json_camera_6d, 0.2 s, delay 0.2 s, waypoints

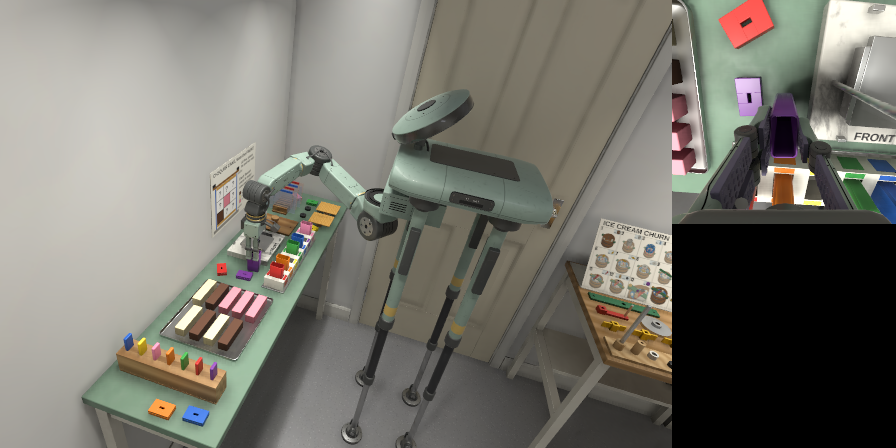R -294 103 1396, -15 84 53, 18 -51 84, 25. Base. Camera 947, 14 -84 -53
{"arm": {"position": [-0.294, 0.103, 1.396], "rotation": [-0.973, -0.217, 0.074, 0.176, -0.505, 0.845], "gripper": 0.025}, "base": [0.000, 0.000, 0.000]}

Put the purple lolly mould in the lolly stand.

{"arm": {"position": [-0.266, 0.044, 1.383], "rotation": [-0.973, -0.219, 0.077, 0.181, -0.507, 0.843], "gripper": 0.021}, "base": [0.000, -0.001, 0.000]}
